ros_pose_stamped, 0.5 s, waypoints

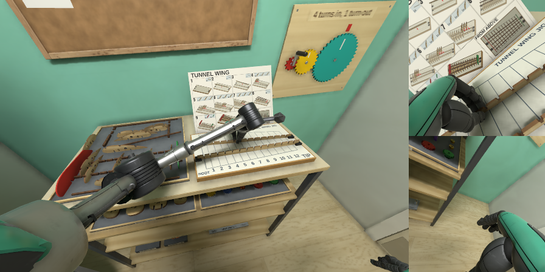R 301 -432 711, 0 0 -100, 100 0 0, 96, tips 15 -12 123, 21 106 124, 4 106 125, -13 107 122, -28 104 102. L 624 20 891, 7 3 -100, -94 -34 -8, 0, tips 15 -40 125, 23 -55 125, 6 -54 125, -10 -43 56, -22 -42 51. Base. Head 15 30. Camera 154 24 1281, 74 23 -63, 26 -96 -4
right_pose: {position: {x: 0.3009, y: -0.4316, z: 0.7108}, orientation: {x: 0.707, y: 0.707, z: 0.000, w: 0.002}}
right_gripper: {position: 0.0960}
right_thumb: {thumb_x: 0.0150, thumb_y: -0.0121, thumb_z: 0.1230}
right_index: {index_x: 0.0211, index_y: 0.1057, index_z: 0.1242}
right_middle: {middle_x: 0.0040, middle_y: 0.1063, middle_z: 0.1253}
right_ring: {ring_x: -0.0125, ring_y: 0.1067, ring_z: 0.1216}
right_little: {little_x: -0.0281, little_y: 0.1044, little_z: 0.1022}
left_pose: {position: {x: 0.6242, y: 0.0195, z: 0.8908}, orientation: {x: -0.818, y: 0.574, z: -0.020, w: 0.032}}
left_gripper: {position: 0.0000}
left_thumb: {thumb_x: 0.0146, thumb_y: -0.0395, thumb_z: 0.1245}
left_index: {index_x: 0.0235, index_y: -0.0545, index_z: 0.1250}
left_middle: {middle_x: 0.0058, middle_y: -0.0542, middle_z: 0.1255}
left_ring: {ring_x: -0.0101, ring_y: -0.0431, ring_z: 0.0558}
left_little: {little_x: -0.0218, little_y: -0.0415, little_z: 0.0512}
base: {forward: 0.0000, left: 0.0000, turn_left: 0.000}
head: {pan: 0.270, tilt: 0.531}

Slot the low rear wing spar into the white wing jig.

right_pose: {position: {x: 0.3011, y: -0.4317, z: 0.7107}, orientation: {x: 0.707, y: 0.707, z: 0.000, w: 0.002}}
right_thumb: {thumb_x: 0.0149, thumb_y: -0.0120, thumb_z: 0.1231}
right_index: {index_x: 0.0211, index_y: 0.1056, index_z: 0.1243}
right_ring: {ring_x: -0.0126, ring_y: 0.1067, ring_z: 0.1216}
left_pose: {position: {x: 0.6244, y: 0.0195, z: 0.8909}, orientation: {x: -0.818, y: 0.574, z: -0.021, w: 0.031}}
left_gripper: {position: 0.0110}
left_thumb: {thumb_x: 0.0145, thumb_y: -0.0322, thumb_z: 0.1247}
left_index: {index_x: 0.0229, index_y: -0.0604, index_z: 0.1252}
left_middle: {middle_x: 0.0058, middle_y: -0.0608, middle_z: 0.1258}
left_ring: {ring_x: -0.0101, ring_y: -0.0421, ring_z: 0.0578}
left_little: {little_x: -0.0212, little_y: -0.0407, little_z: 0.0520}
